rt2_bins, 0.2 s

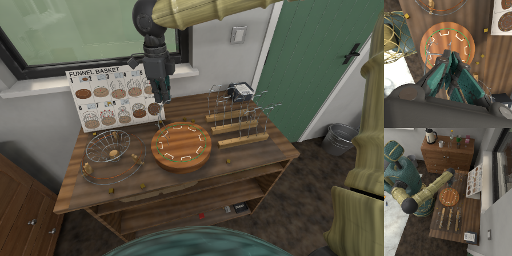R 619 11 1138, 0 0 -100, 94 -34 0, 1. Base. Head -9 44. Camera 131 -14 1459, 71 -11 -70, -16 -99 0

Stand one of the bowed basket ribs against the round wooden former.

0 130 153 125 128 128 158 255 128 128 128 128 128
